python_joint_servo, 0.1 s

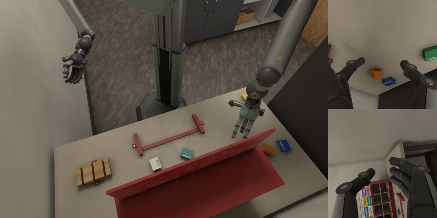R joints 35 64 -109 109 61 -9 -128, 500 -252 177, 93 33 -18, -16 -7 -98, 30, tips 0 -24 144, 23 23 146, 0 23 147, -23 23 147. L joints 57 101 -106 103 -38 -15 85, 229 647 92, 4 20 -98, -100 6 -3, 74, tips 0 47 145, 23 -102 129, 0 -44 147, -23 -102 129. Torso joints 932. Base. Camera 764 523 858, -44 -30 -85, -52 85 -2
right.servo_j([0.615, 1.114, -1.899, 1.895, 1.066, -0.160, -2.236])
right.gripper.move(0.030)
right.move_thumb(0.000, -0.024, 0.144)
right.move_index(0.023, 0.023, 0.146)
right.move_middle(0.000, 0.023, 0.147)
right.move_ring(-0.023, 0.023, 0.147)
left.servo_j([0.990, 1.771, -1.853, 1.794, -0.668, -0.260, 1.482])
left.gripper.move(0.074)
left.move_thumb(0.000, 0.047, 0.145)
left.move_index(0.023, -0.102, 0.129)
left.move_middle(0.000, -0.044, 0.147)
left.move_ring(-0.023, -0.102, 0.129)
torso.move(0.932)
base.move(0.000, 0.000, 0.000)

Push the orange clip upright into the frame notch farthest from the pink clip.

right.servo_j([0.617, 1.115, -1.898, 1.897, 1.063, -0.162, -2.236])
right.move_thumb(0.000, -0.025, 0.145)
right.move_middle(0.000, 0.024, 0.147)
right.move_ring(-0.023, 0.022, 0.146)
left.servo_j([0.967, 1.769, -1.867, 1.627, -0.645, -0.109, 1.436])
torso.move(0.931)
